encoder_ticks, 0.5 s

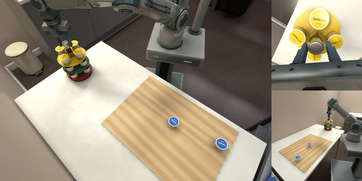R joints 28 55 -66 73 48 81 77, 351 -532 236, -1 -1 -100, -22 98 -1, 44. Torso joints 483. Base. Camera 862 5 743, -52 -16 -84, -26 97 -3
2367,2672,1299,2882,2597,2964,2925,44,483,0,0,2048

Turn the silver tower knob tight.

2411,2610,1428,2885,2489,2907,2287,44,484,0,0,2048
